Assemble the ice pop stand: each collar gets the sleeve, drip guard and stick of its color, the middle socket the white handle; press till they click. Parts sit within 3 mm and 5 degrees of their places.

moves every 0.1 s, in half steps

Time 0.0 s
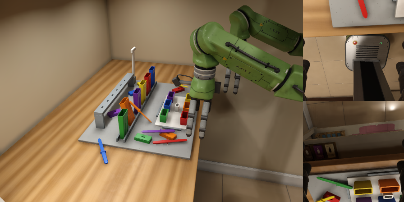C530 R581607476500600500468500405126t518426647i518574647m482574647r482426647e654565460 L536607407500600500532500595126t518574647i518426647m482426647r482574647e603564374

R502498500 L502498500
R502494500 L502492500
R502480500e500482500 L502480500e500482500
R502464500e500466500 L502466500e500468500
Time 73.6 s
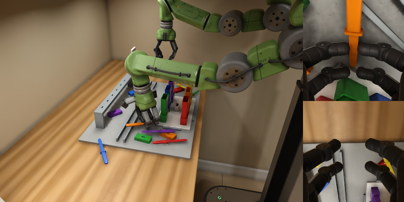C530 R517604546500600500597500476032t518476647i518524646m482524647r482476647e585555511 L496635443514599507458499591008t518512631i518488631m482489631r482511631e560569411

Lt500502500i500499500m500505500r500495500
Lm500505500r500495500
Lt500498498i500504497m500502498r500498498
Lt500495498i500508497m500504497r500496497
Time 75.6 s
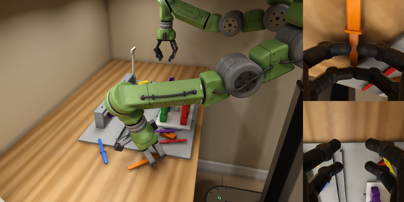C530 R517604546500600500597500476032t518476647i518524646m482524647r482476647e585555511 L502636397534593516458500591005t518511631i518489631m482494630r482506630e556564395

L500508502
Li500508495
Lr500495498
Li500510494m500506497r500494497
Lt500494496i500511493m500507496r500493496
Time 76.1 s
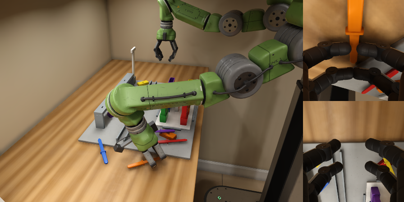C530 R517604546500600500597500476032t518476647i518524646m482524647r482476647e585555511 L502637397534593516458500591005t518511631i518489631m482494629r482506629e556564395

L502500500t500495497i500509495m500506497r500494497
Lt500498499i500503499m500502499r500498499
Lt500501500i500499500m500499500r500501500
Lt500502500
Lt500503500i500497500m500498500r500502500
Lt500503500i500497500m500497500r500503500
Lt500505500i500494500m500493500r500507500
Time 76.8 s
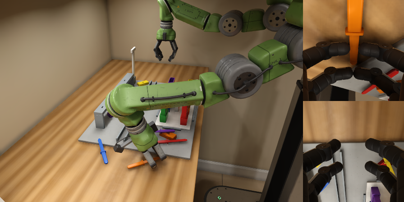C530 R517604546500600500597500476032t518476647i518524646m482524647r482476647e585555511 L502637397534593516458500591010t518514631i518487631m482492630r482508630e556565395

Lt500505500i500494500m500491501r500510501
Lm500492501
hold
hold
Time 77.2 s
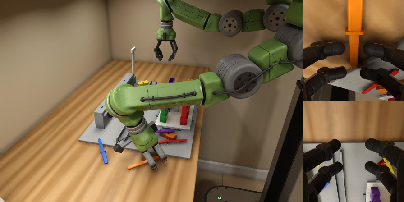C530 R517604546500600500597500476032t518476647i518524646m482524647r482476647e585555511 L502637397534593516458500591021t518518631i518482631m482483631r482518631e556564395

hold
L500494502m500499500
L499478515499504504500
L499460535499510513500
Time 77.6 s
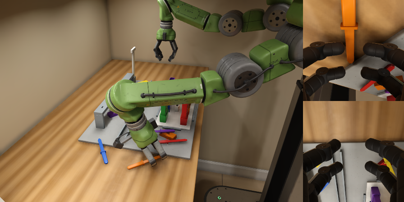C530 R517604546500600500597500476032t518476647i518524646m482524647r482476647e585555511 L501634399532594515460499592021t518519631i518481631m482482631r482518631e557564396

L495458564494522530500
L493462590491532543500
L494468595489536543500
L494478587490532537500
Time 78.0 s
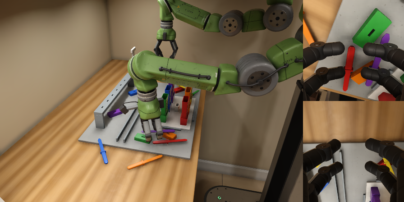C530 R517604546500600500597500476032t518476647i518524646m482524647r482476647e585555511 L499626417505600503483498599021t518519631i518481631m482482631r482518631e570567402

L492494567493522526500
L493506544497512515500
L496508521499506506500
hold
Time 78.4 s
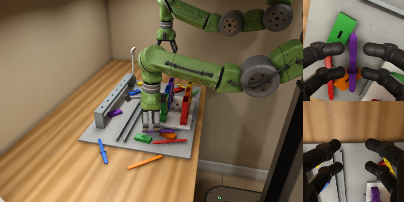C530 R517604546500600500597500476032t518476647i518524646m482524647r482476647e585555511 L497627426496600500492500600021t518519631i518481631m482482631r482518631e574569404

hold
hold
L504498499
hold
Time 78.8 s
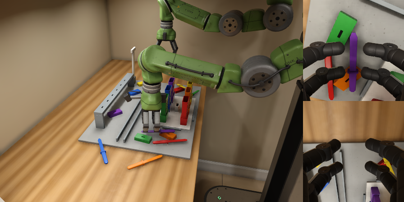C530 R517604546500600500597500476032t518476647i518524646m482524647r482476647e585555511 L497627426496600500492500600021t518519631i518481631m482482631r482518631e574569404

hold
hold
L502500500
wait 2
L502512500
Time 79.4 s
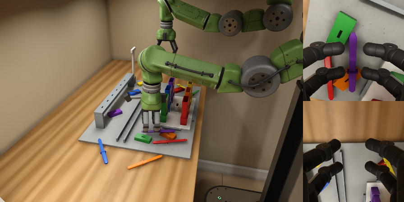C530 R517604546500600500597500476032t518476647i518524646m482524647r482476647e585555511 L497627426496600500492500600021t518519631i518481631m482482631r482518631e574569404

L502526500498498500500
L502528498
L502522500
L502512500
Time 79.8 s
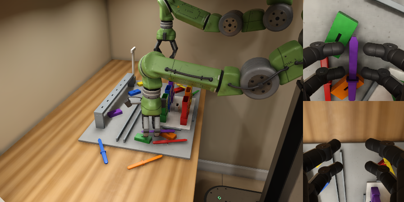C530 R517604546500600500597500476032t518476647i518524646m482524647r482476647e585555511 L497633426496600499491501600021t518519631i518481631m482482631r482518631e574571404

hold
hold
Lt500497500i500503500m500503500r500497500
Lt500494500i500506500m500505500r500495500
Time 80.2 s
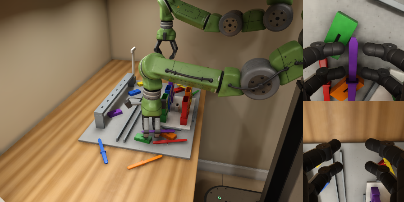C530 R517604546500600500597500476032t518476647i518524646m482524647r482476647e585555511 L498633426496600499491501600019t518517631i518482631m482483631r482517631e575571404

Lm500505500r500495500
Lt500496500i500506500m500505500r500495500
Lt500497500i500506500m500505500r500495500
Lt500497500i500506500m500505500r500495500
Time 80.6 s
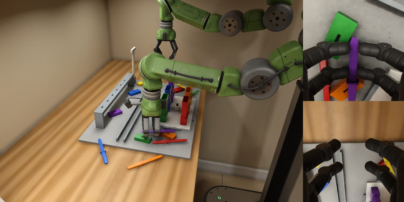C530 R517604546500600500597500476032t518476647i518524646m482524647r482476647e585555511 L497633426496600499491501600006t518512631i518489631m482488631r482511631e575571404

Lt500501499i500502499m500501499r500499499
Lt500498497i500506496m500506496r500494496
Lt500497498i500506496m500507496r500493496
Lt500496498i500506496m500508496r500492496
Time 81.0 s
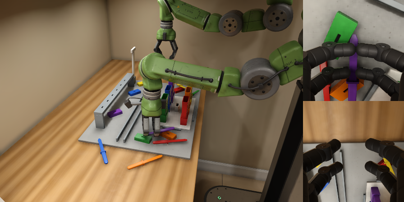C530 R517604546500600500597500476032t518476647i518524646m482524647r482476647e585555511 L498633426496600499491501600000t518509629i518495628m482489631r482511631e575571404

Lt500497498i500504497m500509495r500491495
Lt500497499i500504498m500510495r500490495
Lt500497498i500505497m500511494r500489494
Lt500501501i500499501m500505498r500495498
L499496496t500502501i500498501m500504498r500496498
L484490485
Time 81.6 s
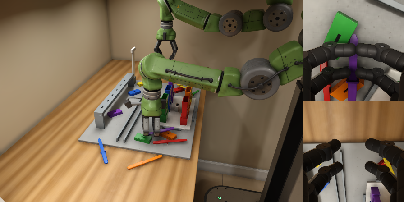C530 R517604546500600500597500476032t518476647i518524646m482524647r482476647e585555511 L497633425496600499491501600000t518510629i518495628m482489631r482511631e574571404

L469484470t500499500i500501500m500506497r500494497
L464488444t500496498i500506497m500511494r500489494
L467496421t500493496i500509494m500514491r500486491
L486502407
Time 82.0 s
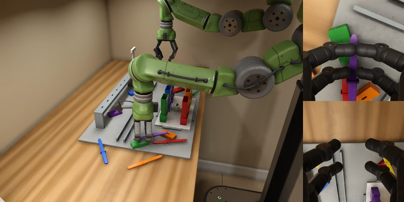C530 R517604546500600500597500476032t518476647i518524646m482524647r482476647e585555511 L490631414496600499491500600000t518508629i518496628m482489631r482511631e569569403

L505504401t500499499i500502499m500509495r500491495
L517504400500500500500t500502501i500498501m500504498r500496498
L518502402t500503501i500497501
L519504406
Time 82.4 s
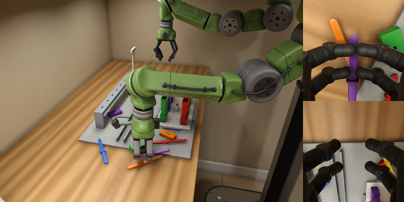C530 R517604546500600500597500476032t518476647i518524646m482524647r482476647e585555511 L492632393496600500491499600000t518510629i518495628m482489631r482511631e572569398

L516506413t500499500i500501500m500506497r500494497
L513512428t500495498i500507497m500511494r500489494
L511518445t500493496i500510494m500514491r500486491
L508522470
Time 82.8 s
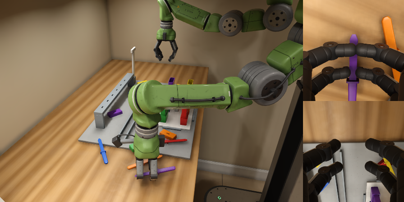C530 R517604546500600500597500476032t518476647i518524646m482524647r482476647e585555511 L494635377496600500491500600000t518508629i518496628m482489631r482511631e572570395

L504520489t500499499i500502499m500509495r500491495
L502514500t500503501i500497501m500504498r500496498
L502508502
L502504502i500497501
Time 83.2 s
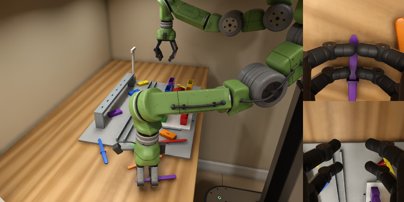C530 R517604546500600500597500476032t518476647i518524646m482524647r482476647e585555511 L495638375496600500491500600000t518510629i518494628m482489631r482511631e572571394

Lt500497498i500503498m500508495r500492495
Lt500494497i500508495m500513492r500487492
Lt500493496i500510494m500514491r500486491
Lt500495498i500508496m500514492r500486492
Lt500500499i500502498m500509494r500491494
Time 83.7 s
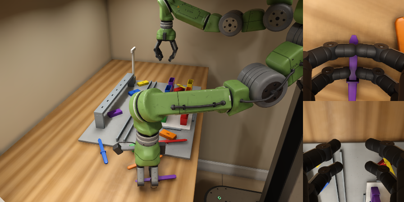C530 R517604546500600500597500476032t518476647i518524646m482524647r482476647e585555511 L495639375496600499491500600000t518508628i518496627m482489631r482511631e572571394

Lt500507502i500492502m500500498r500500498
Lt500511503i500485503m500493500r500507500
Li500485503m500492500r500508500
Lr500508501
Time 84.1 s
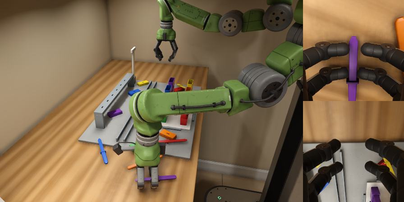C530 R517604546500600500597500476032t518476647i518524646m482524647r482476647e585555511 L495639375496600499491500600017t518517631i518485630m482484630r482515630e572571394

Lt500502500i500496501r500504501
Lm500499500r500501500
L500494502t500499500i500501500
L499478513500498500500t500499500i500501500
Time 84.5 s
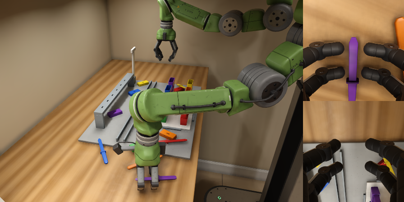C530 R517604546500600500597500476032t518476647i518524646m482524647r482476647e585555511 L495638375496600499491500600022t518519631i518481631m482481630r482519631e572571394

L498462527502492500500
L493456553502480498500
L490458576502470498500
L486464589502464498500
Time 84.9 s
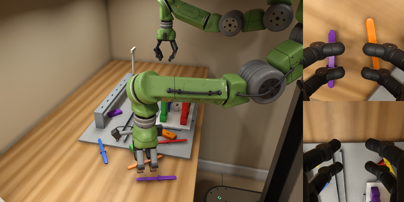C530 R517604546500600500597500476032t518476647i518524646m482524647r482476647e585555511 L493630386497600500478500597021t518518631i518482631m482481630r482519630e572569397

L487468591501462496500
L487470585502464498500
L490472576503470497500
L492478559503480497500
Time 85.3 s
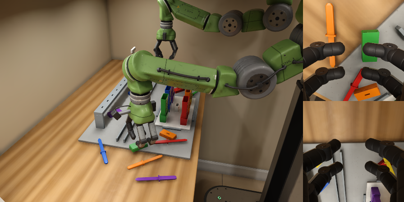C530 R517604546500600500597500476032t518476647i518524646m482524647r482476647e585555511 L490624405499600500453500588021t518518631i518482631m482481630r482519630e568568401

L495484544502490500500
L499492523
hold
hold
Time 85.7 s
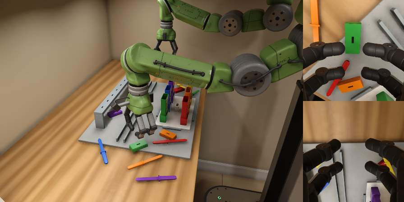C530 R517604546500600500597500476032t518476647i518524646m482524647r482476647e585555511 L489622411500600500449500586021t518518631i518482631m482481630r482519630e566567402

hold
hold
L502498500t500501500
Lt500507506i500494506m500494506r500506506
Lt500521514i500477515m500477515r500523515
